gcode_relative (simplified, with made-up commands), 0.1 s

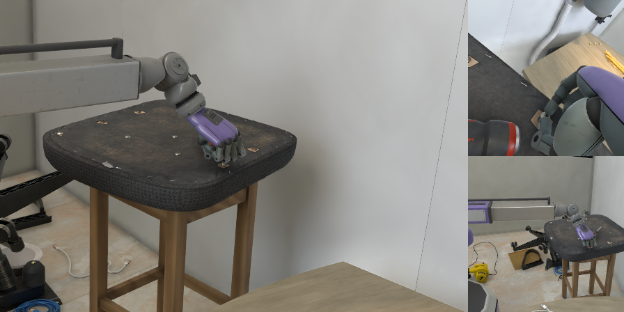R 554 730 203, 2 18 -98, 99 -11 0, 0, tips 18 37 103, 19 58 103, 7 34 79, -9 30 71, -18 31 62. Camera 964 -712 783, -24 90 -35, 96 28 7

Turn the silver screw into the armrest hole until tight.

G91 G1 X0.4 Y-0.7 Z-0.2 A-1.9 B-0.1 C8.7 S0.0
M100 (index) 0.0 1.0 0.1
